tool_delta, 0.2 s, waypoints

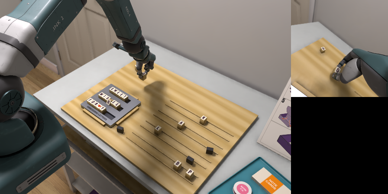R -17 736 943, -16 99 2, 64 9 76, 8, tips 15 30 124, 16 64 125, 7 44 69. Base. Camera 1627, -1 68 74, 100 1 0

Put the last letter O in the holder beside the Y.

R499450502504501501492t500504499i500496499m500500501
